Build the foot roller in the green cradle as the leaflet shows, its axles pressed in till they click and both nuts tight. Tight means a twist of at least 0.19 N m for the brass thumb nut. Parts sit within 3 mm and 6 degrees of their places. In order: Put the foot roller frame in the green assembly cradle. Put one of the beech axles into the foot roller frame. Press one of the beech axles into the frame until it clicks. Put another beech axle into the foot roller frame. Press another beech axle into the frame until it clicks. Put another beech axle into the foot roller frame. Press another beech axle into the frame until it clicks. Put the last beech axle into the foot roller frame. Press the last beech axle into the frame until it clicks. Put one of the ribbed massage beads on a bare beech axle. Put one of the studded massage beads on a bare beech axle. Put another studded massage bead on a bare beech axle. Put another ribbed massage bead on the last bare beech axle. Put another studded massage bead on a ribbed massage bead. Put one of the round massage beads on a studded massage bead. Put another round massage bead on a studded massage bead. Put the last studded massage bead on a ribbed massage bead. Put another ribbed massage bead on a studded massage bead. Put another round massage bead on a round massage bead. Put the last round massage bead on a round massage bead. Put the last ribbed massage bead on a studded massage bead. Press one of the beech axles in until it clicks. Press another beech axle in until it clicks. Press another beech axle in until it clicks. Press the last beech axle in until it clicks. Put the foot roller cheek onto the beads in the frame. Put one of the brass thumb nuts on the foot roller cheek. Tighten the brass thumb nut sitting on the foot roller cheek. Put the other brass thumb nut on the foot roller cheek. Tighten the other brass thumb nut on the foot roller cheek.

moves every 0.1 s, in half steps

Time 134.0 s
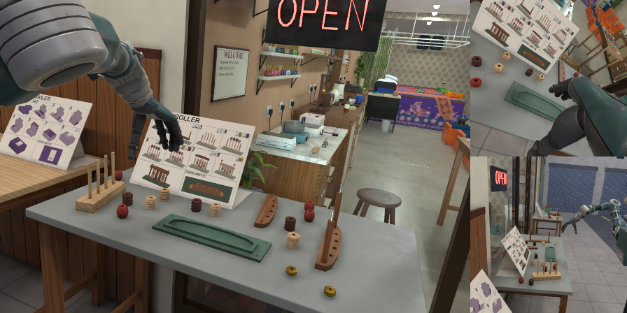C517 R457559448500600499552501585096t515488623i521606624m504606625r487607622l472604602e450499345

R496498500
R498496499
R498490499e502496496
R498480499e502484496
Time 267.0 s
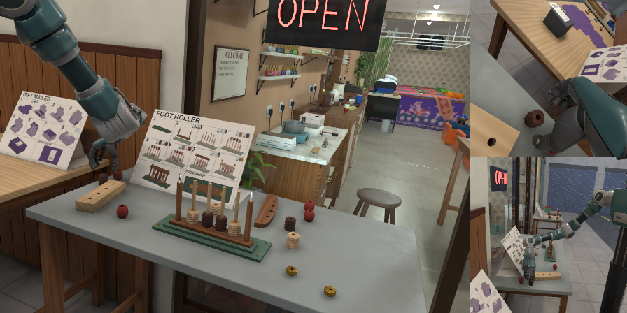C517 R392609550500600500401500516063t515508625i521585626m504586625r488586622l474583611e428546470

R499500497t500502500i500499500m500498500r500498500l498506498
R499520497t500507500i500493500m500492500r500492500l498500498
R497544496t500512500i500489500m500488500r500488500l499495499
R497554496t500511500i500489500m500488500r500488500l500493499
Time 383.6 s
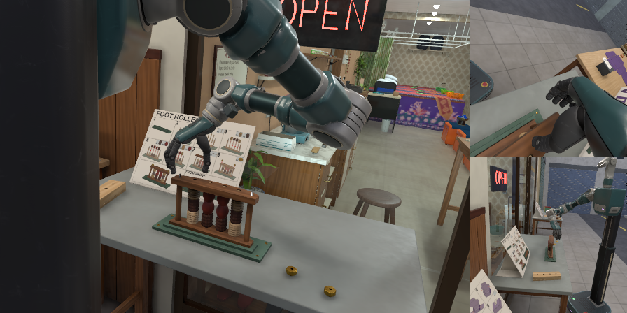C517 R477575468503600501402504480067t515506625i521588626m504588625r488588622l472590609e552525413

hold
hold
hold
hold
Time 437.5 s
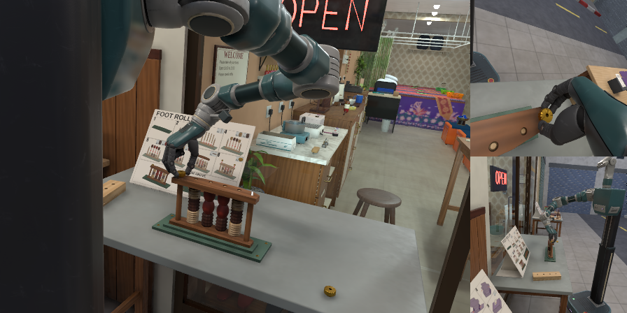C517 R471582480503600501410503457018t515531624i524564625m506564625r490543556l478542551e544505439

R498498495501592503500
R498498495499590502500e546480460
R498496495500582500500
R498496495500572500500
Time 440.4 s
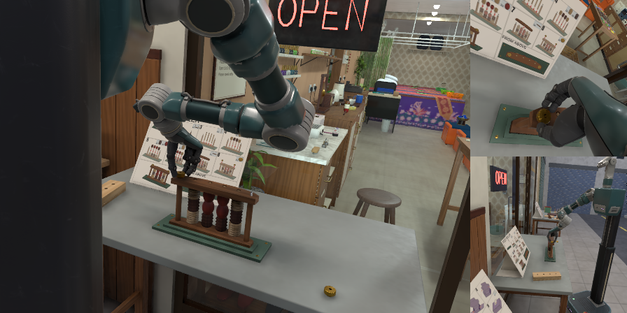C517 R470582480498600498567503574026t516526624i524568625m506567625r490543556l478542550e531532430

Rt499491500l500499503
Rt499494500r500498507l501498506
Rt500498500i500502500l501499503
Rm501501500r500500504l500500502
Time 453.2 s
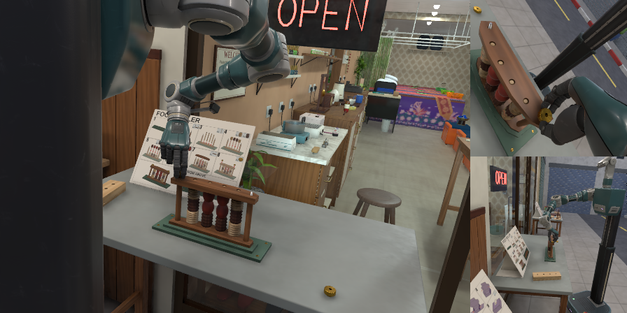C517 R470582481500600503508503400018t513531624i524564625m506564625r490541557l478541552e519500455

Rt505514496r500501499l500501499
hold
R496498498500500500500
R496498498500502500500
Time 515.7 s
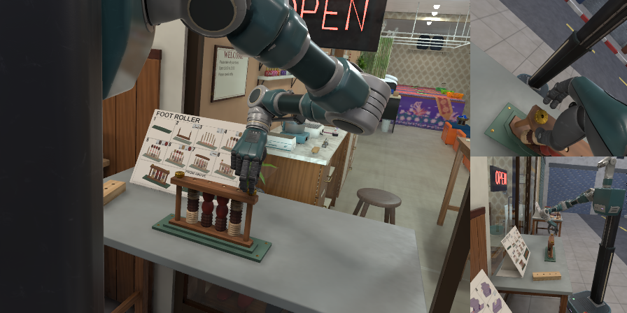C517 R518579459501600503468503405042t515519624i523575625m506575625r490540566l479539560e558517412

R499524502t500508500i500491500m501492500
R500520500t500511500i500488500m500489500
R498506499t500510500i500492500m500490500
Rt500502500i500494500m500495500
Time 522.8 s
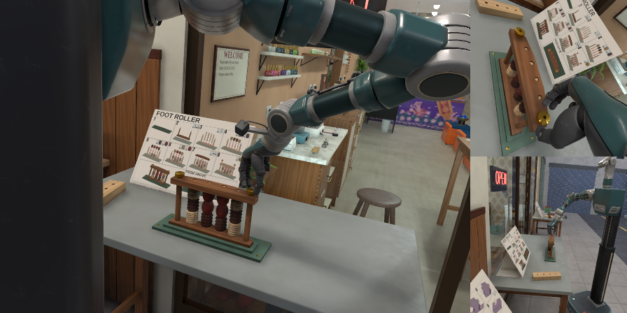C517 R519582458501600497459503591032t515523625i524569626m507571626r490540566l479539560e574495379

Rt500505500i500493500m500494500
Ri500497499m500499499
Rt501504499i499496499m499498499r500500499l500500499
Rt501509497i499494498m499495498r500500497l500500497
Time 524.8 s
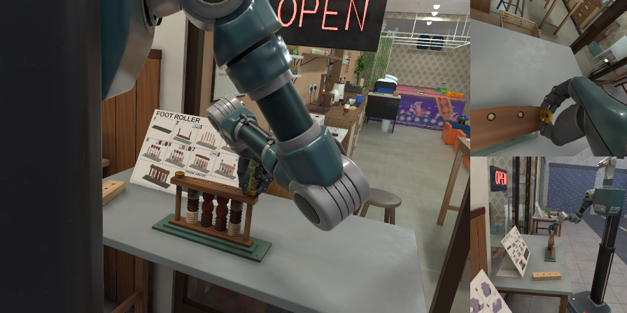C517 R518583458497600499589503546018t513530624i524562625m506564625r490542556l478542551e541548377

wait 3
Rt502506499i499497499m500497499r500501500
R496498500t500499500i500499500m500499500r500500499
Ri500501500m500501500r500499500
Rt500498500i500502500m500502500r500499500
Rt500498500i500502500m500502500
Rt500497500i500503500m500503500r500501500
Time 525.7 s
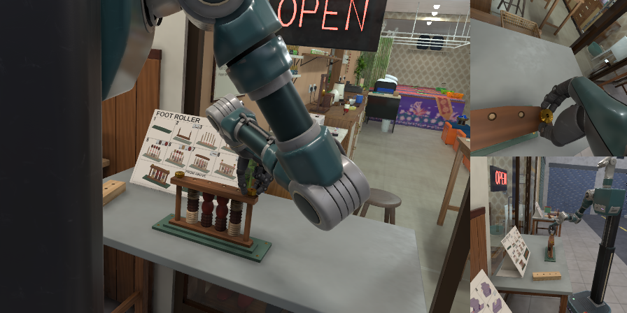C517 R518583459497600499588503547023t513528624i524565625m506567625r490541556l478542551e541548377

R498498499t501492500i500509500m500509500r500500503l500499503
Rt502492500i500509500m500511500r500498504
Rm500506500r500499507l501498506
Rl500499504
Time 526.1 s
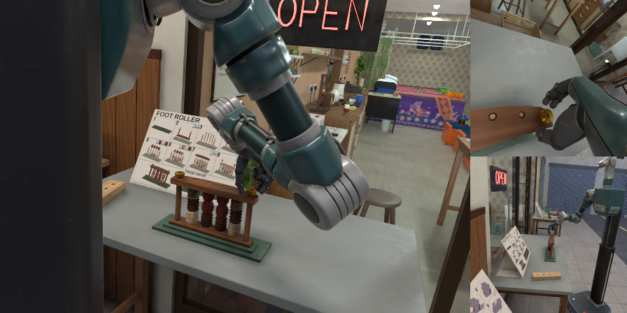C517 R518582459497600499588503547041t514520624i524574625m506576625r490540560l478541554e541548378

Rr500499503l500500503
Rr500500502l500500502
R498496499r500500502
R498488499e508492506
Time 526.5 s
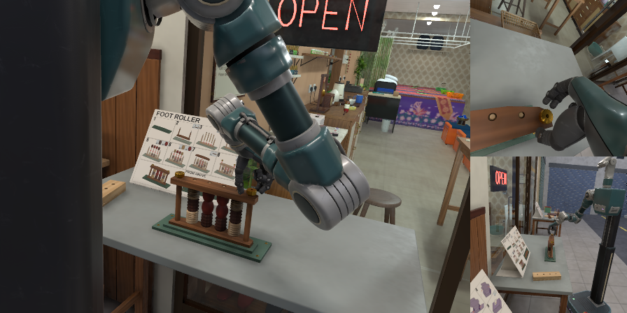C517 R518582459497600499588503547041t515519624i524574625m506576625r490540565l478540558e541548378

R496484498501486498500r500500502l500500501
R497484496501462498500
R497488496498434499500l500499501
R497492496498410499500l501499501
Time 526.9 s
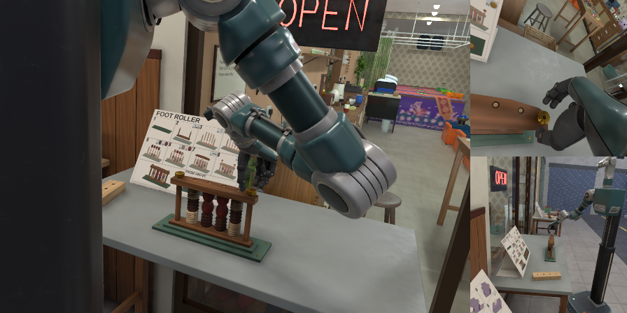C517 R518580459498600498574503567041t515519624i524574625m506576625r490540566l478540559e549541375

R496496498500398500500e603374470
R495498497500394500500
R493496497500392500500
R492496498499392502500
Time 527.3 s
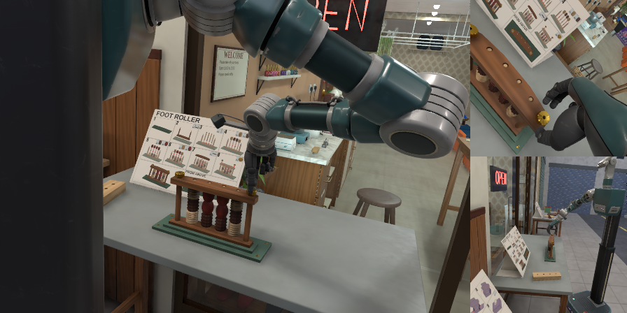C517 R518579458501600496500504600041t515519624i524574625m506576625r490540566l479539560e568515372

R494498499501402503500
R499498502501418503500
R502496501502446501500
R502496501502474501500
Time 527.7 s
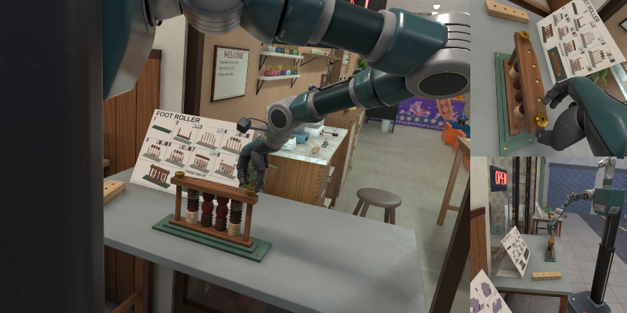C517 R518579459502600497452504587041t515519624i524574625m506576625r490540566l479539560e574494380

hold
hold
hold
R502514496t500505500i500494500m500495500
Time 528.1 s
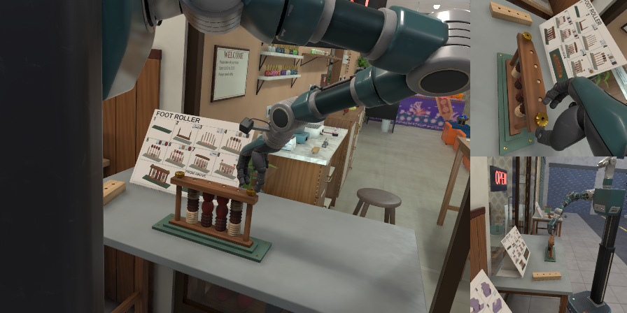C517 R518579458502600497450503587041t515519624i524574625m506575625r490540566l479539560e574493380

R505524494t500510500i500489500m500489500
R503520493t500511500i500489500m500488500
Rt500509501i500495500m500495500
Rt500502501i499499500
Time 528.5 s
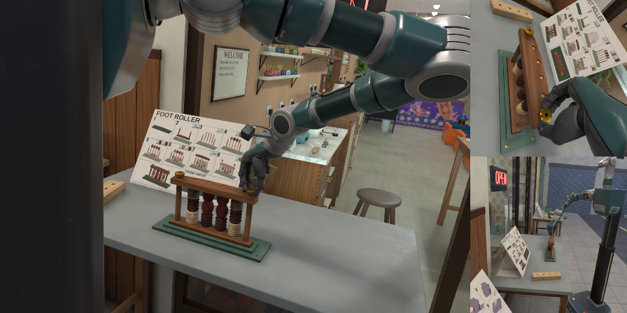C517 R519583458502600497450503587021t515529625i524565626m506566625r490540566l479539560e574495380

Rt500498500i499498500m500499500
Rt501503498i499495499m500496499r500500499l500500499
R499500497500504500500t501509497i499493498m500493498r500500497l500500497
R497502496500522500500t501511497i499492498
R495500496500544500500t501512497i499492498m499493498r500500497l501500497
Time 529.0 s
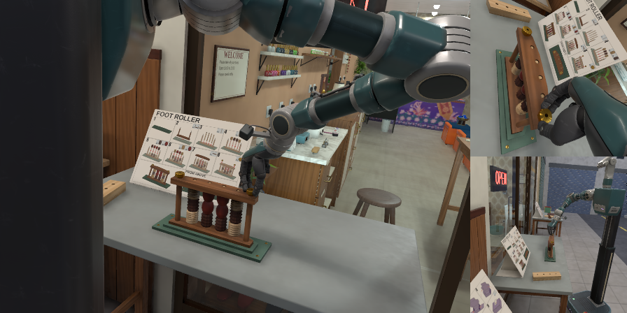C517 R519583458501600497456503590019t515530624i524563625m507564625r490540564l479539557e574496379

R493500497500568500500r500500497l501501498
R496500498500584500500r500500497l501501498
R496500498500592500500t503512497i499494498r500500497l500500498
R496500498501594498500r500500497l500500498
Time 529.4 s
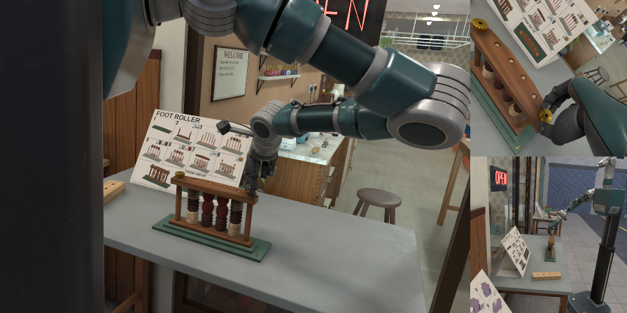C517 R519583458499600497509503600018t514530624i524563626m506564625r491540561l479540555e567515371

R496502500501596498500
R496502500500596500500r500501498l500501498
R495502502500594500500
R495502502500590500500e405590541
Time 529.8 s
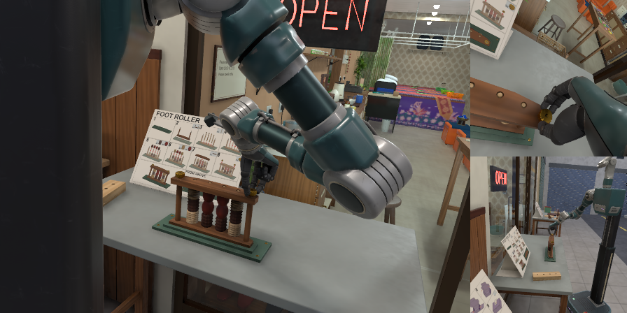C517 R518583458498600498569503572018t515530624i524563625m506564625r491540558l479541552e549541371

R493502501500580500500r499501498l500501499
R495502502498564499500
R494502499498536499500
Rr500502499
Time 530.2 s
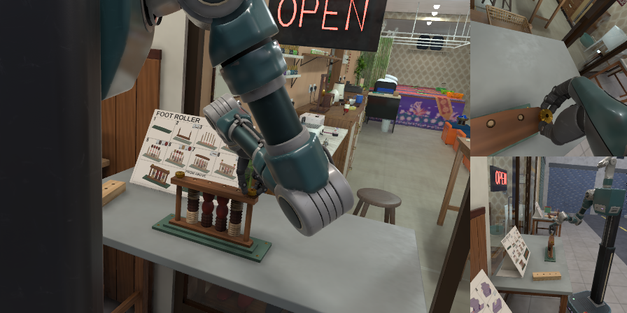C517 R518583458497600499594503535018t514530624i524563625m506564625r490541556l478542551e535552378

hold
hold
R496500500t501506499i499497499m500497499
Rt499500500i500499500m500499500r500499500
Rt500499500i500501500m500501500
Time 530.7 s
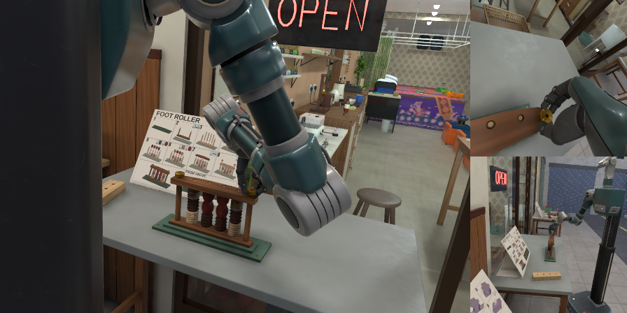C517 R518582458498600499594503535020t514529624i524563626m505565626r490542556l478542551e535552379

R496500500500500500500t500498500i500502500m500502500
Rt501498500i500502500m500502500
Rt500497500i500503500m500503500
Rt501492500i500509500m500509500r500500503l500499501
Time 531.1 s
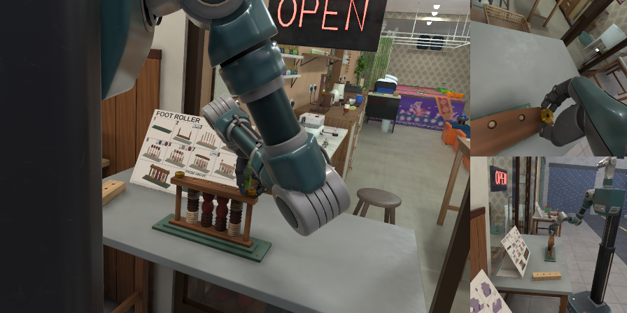C517 R518583459498600499594503535026t514526624i524566626m505568626r490542556l478542551e535552379

Rt501492500i500509500m501510499r500499504l500498505
Rm501506500r500499508l500499504
Rr500499506
Rl500500502
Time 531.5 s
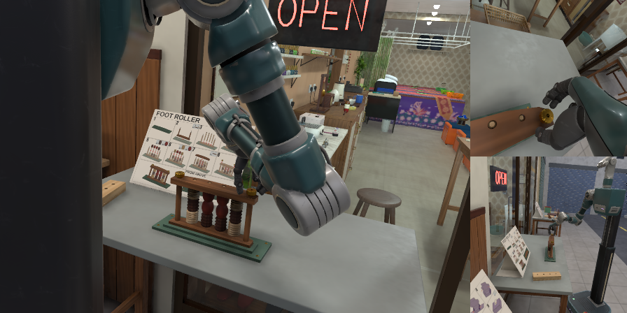C517 R518583459497600499594503535041t515519624i524575626m506576626r490540564l478540556e535552379

Rt500499500r500500502
R499496497r500500502l500500502
R497488496
R497484496500486500500l500500502
R496482498500458500500l501499502e549466481
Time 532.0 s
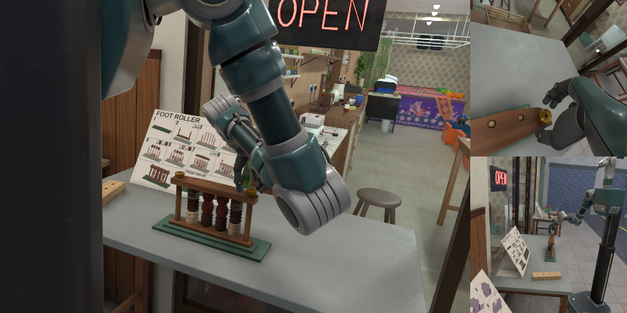C517 R517581458497600499593503535041t515519624i524575626m506576626r490540566l478540558e536552379

R498486499500428500500e582438464
R497492496500404500500e604410454
R495498496500390500500e612384456
R495498497500386500500
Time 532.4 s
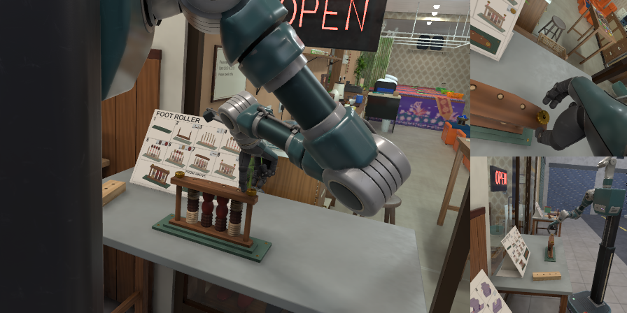C517 R518580458499600497553503584041t515519624i524575626m506576626r490540566l479539559e555535371

R494496499500386500500
R492496498500386500500e589324527
R494496499501396503500e565334549
R497498501501418503500
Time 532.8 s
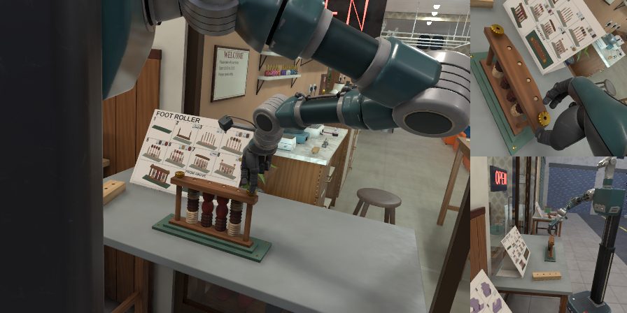C517 R518580458502600496478504597041t515519624i524575626m506576626r490540566l479539559e572504375

R499498502501434503500
R502498501500440500500
R504498500500442500500
R503498499500442500500
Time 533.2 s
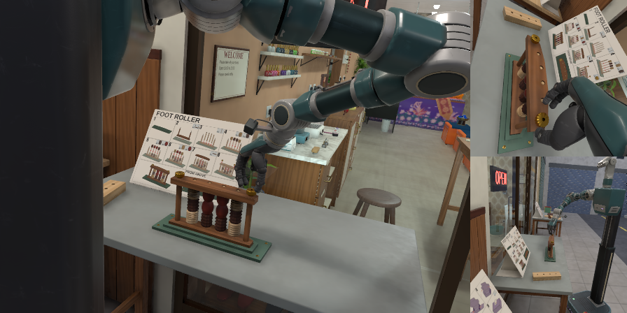C517 R518580458503600497437504578041t515519624i524575626m506576626r490540566l479539559e574493381

R500498500502442501500
R498500499500434500500
R496500498500420500500
R496498498500412500500
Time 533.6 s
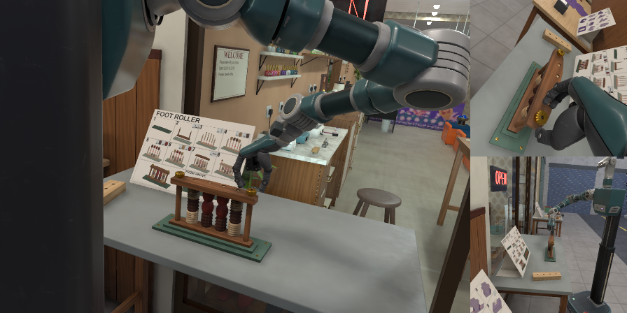C517 R518580458503600498408504540041t515519624i524575626m506576626r490540566l479539559e572501383

R496498498500416500500
R497498496500430500500
R497500496500458500500
hold
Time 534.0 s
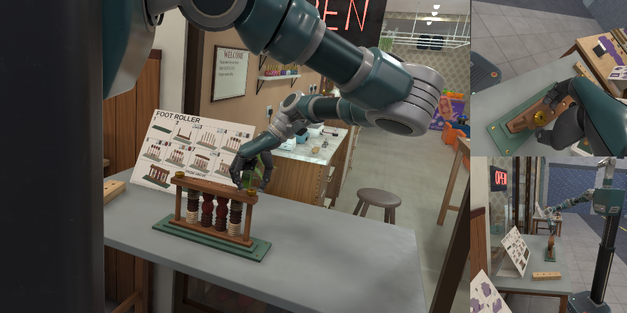C517 R518579459502600501400502493041t515519624i524575626m506576626r490540566l479539559e568511389

R499500497499498497500
hold
hold
R502512501t500503501i500496500m500496500
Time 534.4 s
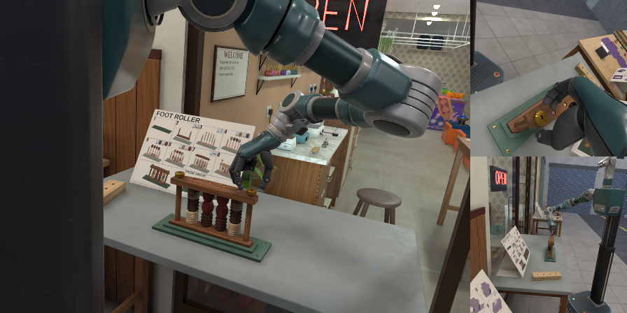C517 R518579458503600500400503492041t515519624i524575626m506576626r490540566l479539559e568512390

R506524501t500508501i500490500m500490500
R504520500t500512500i500487500m500487500
Rt500507500i500494500m500494500
Rt500505499i499498499m500499499r500500499
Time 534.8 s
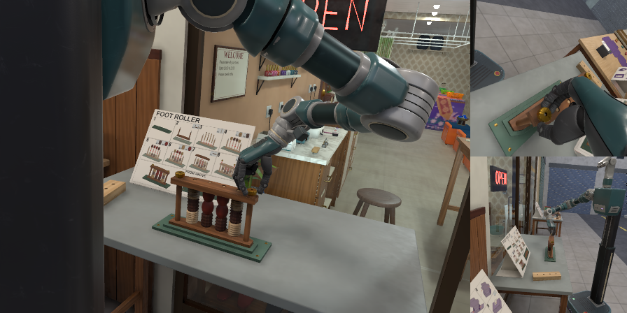C517 R519583459503600500400503492022t515528625i524565626m506564626r490540566l479539559e567514390

Rt501508497i499496498m500498498r500500497l500500498
Rt501512496i499494498m499496497l501500497
Rr500500497
R496498498t501511497i499491498m500494498r500500497l501501497
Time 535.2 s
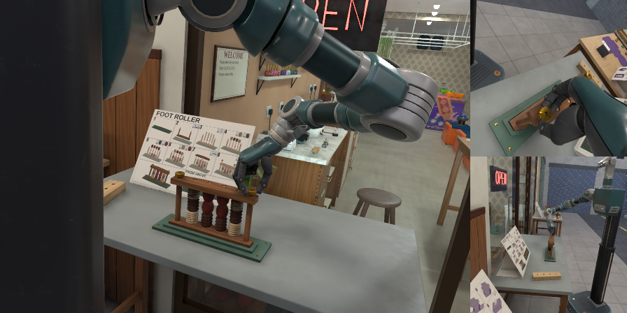C517 R519583459503600500400503492019t515531623i524566625m506564624r490540563l479539557e567514390

R496498498500502500500t501508498i499492498m500496499r500500497
R496498498500516500500r500500497l500500498
R499498497502532501500r500500497l500500498
R499498497502548501500l500500498
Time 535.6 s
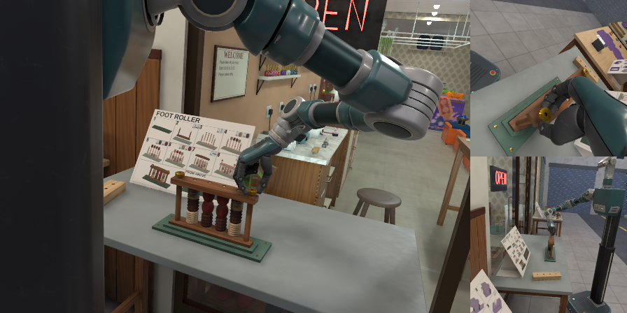C517 R519583459503600500400503503019t515530624i524565625m506563624r491540560l479540554e568512388

R499498497500558500500r500501497l500501498
R499498497500564500500l500501498
R499498497502564501500r499501498
R499498497502564501500r499501499l500501499
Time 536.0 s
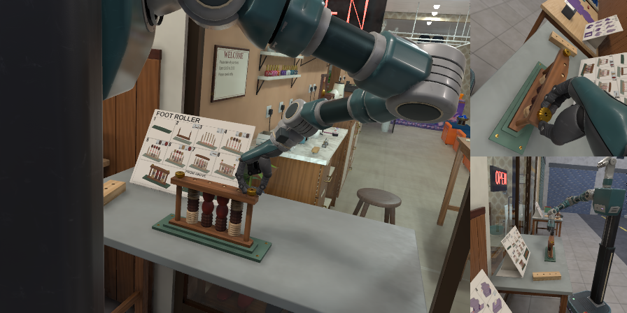C517 R519583459503600498411503545018t514530624i525565625m506563624r490541557l479541552e572503382

R499498497500564500500t502510497i498493498
R495498496500562500500t502511497m500496499r500502499
R494498495500560500500t503512497i498492498e504484487
R494498495501562503500e498510477
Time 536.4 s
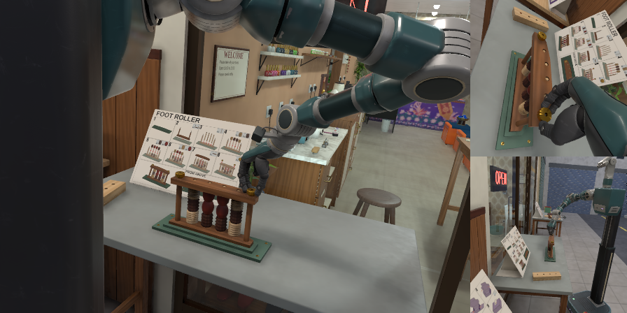C517 R520583458503600497435504575018t514531624i524565625m506563624r490542556l478542551e574496380

R493498497501562503500
R495498497500556500500t504515496i499492498m500495498
R496498498501546498500
R498498499501530498500t506516496i498491498m500493498
